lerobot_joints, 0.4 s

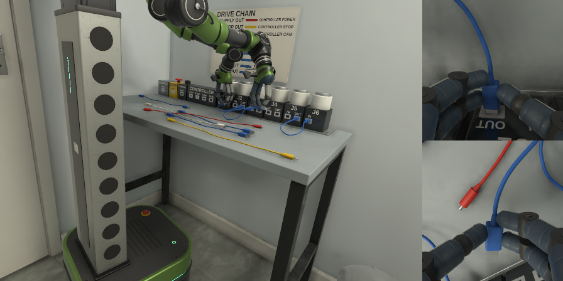R joints 2 -4 89 -39 -96 -75, 407 -303 901, 0 0 -100, 31 95 0, 8, tips 0 -13 144, 12 12 145, -12 14 146. L joints -43 22 51 -25 -97 -41, 451 -62 870, 6 -9 -99, -5 99 -10, 8, tips 0 12 144, 12 -12 146, -12 -14 148. Torso joints 828. Base. Camera -381 -883 1062, 65 69 -32, 74 -66 8
{"right_j1.pos": 2.2, "right_j2.pos": -4.1, "right_j3.pos": 88.9, "right_j4.pos": -38.6, "right_j5.pos": -96.0, "right_j6.pos": -74.5, "right_grip.pos": 7, "right_thumb_x.pos": 0.0, "right_thumb_y.pos": -12.5, "right_thumb_z.pos": 143.9, "right_index_x.pos": 11.5, "right_index_y.pos": 12.4, "right_index_z.pos": 145.4, "right_middle_x.pos": -11.5, "right_middle_y.pos": 13.6, "right_middle_z.pos": 146.3, "left_j1.pos": -42.6, "left_j2.pos": 21.6, "left_j3.pos": 51.3, "left_j4.pos": -25.4, "left_j5.pos": -96.7, "left_j6.pos": -40.7, "left_grip.pos": 6, "left_thumb_x.pos": 0.0, "left_thumb_y.pos": 12.3, "left_thumb_z.pos": 144.4, "left_index_x.pos": 11.5, "left_index_y.pos": -12.0, "left_index_z.pos": 146.3, "left_middle_x.pos": -11.5, "left_middle_y.pos": -13.8, "left_middle_z.pos": 147.6, "t1.pos": 828.0, "forward.pos": 0.0, "left.pos": 0.0, "turn_left.pos": 0.0}

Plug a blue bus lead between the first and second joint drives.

{"right_j1.pos": 2.2, "right_j2.pos": -3.9, "right_j3.pos": 88.6, "right_j4.pos": -38.7, "right_j5.pos": -96.0, "right_j6.pos": -74.5, "right_grip.pos": 0, "right_thumb_x.pos": 0.0, "right_thumb_y.pos": 0.0, "right_thumb_z.pos": 138.7, "right_index_x.pos": 11.5, "right_index_y.pos": 3.1, "right_index_z.pos": 141.9, "right_middle_x.pos": -11.5, "right_middle_y.pos": 0.7, "right_middle_z.pos": 141.6, "left_j1.pos": -41.5, "left_j2.pos": 23.1, "left_j3.pos": 49.1, "left_j4.pos": -25.8, "left_j5.pos": -95.6, "left_j6.pos": -41.3, "left_grip.pos": 0, "left_thumb_x.pos": 0.0, "left_thumb_y.pos": -2.6, "left_thumb_z.pos": 137.7, "left_index_x.pos": 11.5, "left_index_y.pos": -1.5, "left_index_z.pos": 142.2, "left_middle_x.pos": -11.5, "left_middle_y.pos": 0.8, "left_middle_z.pos": 142.0, "t1.pos": 828.0, "forward.pos": 0.1, "left.pos": 0.2, "turn_left.pos": 0.0}
